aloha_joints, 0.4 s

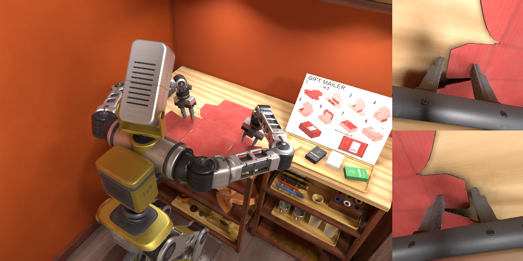R joints 83 39 -91 79 -84 75 -142, 524 -184 22, 0 22 -98, -1 -98 -22, 44. L joints 75 37 -78 78 -93 82 -141, 525 169 21, 0 -22 -98, -1 -98 22, 44. Torso joints 317. Base. Camera -462 -555 1036, 61 42 -67, 55 -83 -2
[1.307, 0.641, -1.365, 1.363, -1.615, 1.434, -2.462, 0.40, 1.451, 0.689, -1.597, 1.374, -1.465, 1.315, -2.479, 0.40, 0.317, 0.000, 0.000, 0.000]

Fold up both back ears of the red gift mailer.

[1.286, 0.648, -1.333, 1.363, -1.573, 1.402, -2.479, 0.40, 1.429, 0.706, -1.565, 1.383, -1.425, 1.281, -2.503, 0.40, 0.317, 0.000, 0.000, 0.000]
